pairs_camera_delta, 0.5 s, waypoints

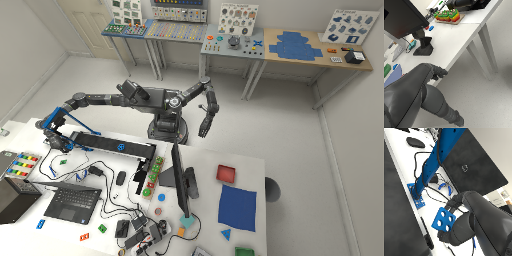R -955 147 1130, 4 47 88, 41 80 -44, 47, tips 15 15 124, 24 78 125, 6 78 125, -10 42 56, -22 42 51. L 96 16 1223, 4 47 88, 54 -75 38, 96, tips 15 12 123, 21 -106 124, 4 -106 125, -13 -107 122, -28 -104 102. Base. Camera 1163, -3 -47 -88

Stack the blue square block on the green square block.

R: position x=-2 y=+7 z=-3 rotation rx=-0.4 ry=+0.7 rz=+2.1 grip=-15 thumb thumb_x=+1 thumb_y=+16 thumb_z=-3 index index_x=-1 index_y=-9 index_z=-1 middle middle_x=+0 middle_y=-8 middle_z=-2 ring ring_x=+0 ring_y=+0 ring_z=+0 little little_x=+1 little_y=-1 little_z=+1 | L: position x=+0 y=+0 z=+0 rotation rx=+0.0 ry=+0.0 rz=+0.0 | base forward=+0 left=+0 turn_left=+0.0
